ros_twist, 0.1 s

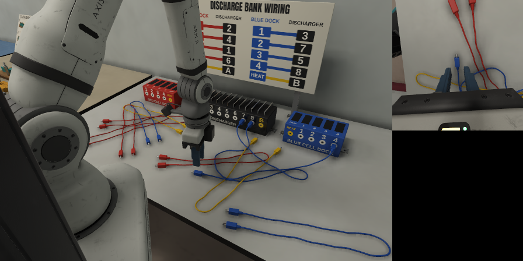R 269 -281 826, 0 0 -100, 86 -51 0, 26. Base. Camera -309 -173 1316, 82 -15 -56, -21 -98 -4

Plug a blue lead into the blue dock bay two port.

twist: {linear: {x: -0.002, y: 0.005, z: -0.095}, angular: {x: 0.00, y: 0.00, z: 0.00}}
gripper: {position: 0.026}
cmd_vel: {linear: {x: 0.000, y: 0.000}, angular: {z: 0.00}}
